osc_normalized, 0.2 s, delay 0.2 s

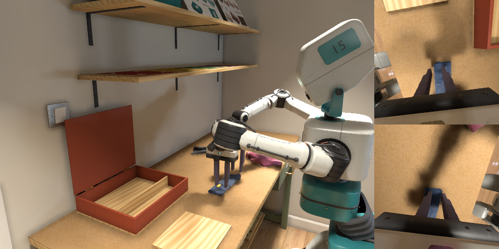R 450 -77 57, 1 3 -100, -100 -1 -1, 32. L 452 104 54, 0 -4 -100, 100 1 0, 32. Base. Camera 30 1109 596, 49 -83 -25, -86 -51 -1

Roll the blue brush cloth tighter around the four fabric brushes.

[-0.011, -0.001, -0.028, -0.007, 0.004, 0.006, 0.51, -0.001, 0.000, -0.026, 0.013, -0.006, 0.001, 0.50, 0.000, 0.000, 0.000]
